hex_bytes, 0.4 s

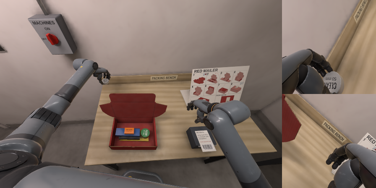R 285 519 287, 0 100 -1, -12 1 99, 61, tips 16 8 124, 27 85 125, 6 85 124, -16 86 121. L -276 563 605, -1 100 0, -50 0 -87, 48, tips 17 -14 124, 26 -78 125, 6 -79 125, -15 -72 121. Base. Head 8 50. Camera 721, 0 77 64, 100 0 0

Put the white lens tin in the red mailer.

8008008008008008005B28008008008008008008008008008008008008047FF7FD800800800A838008008008008008008008008008008008002F77FE80C800800
